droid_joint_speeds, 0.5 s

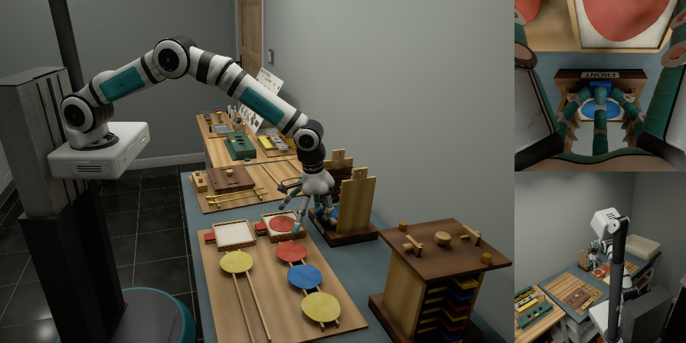R joints 12 56 67 5 47 -68, 766 -137 65, 18 3 -98, 60 79 13, 87, tips 0 -125 123, 112 -36 129, 15 16 146, 5 -6 133, -20 -9 147. Torso joints 752. Base. Camera 620 -1053 647, -4 90 -44, 100 4 -1

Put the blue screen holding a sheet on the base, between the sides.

[0.00, 0.02, -0.03, 0.00, 0.01, 0.00, 0.45, 0.000, 0.000, 0.000, 0.000, 0.000, 0.000, 0.028, 0.029, 0.012, 0.003, -0.008, -0.013, -0.035, -0.018, 0.013, 0.000, 0.000, 0.000, 0.000]
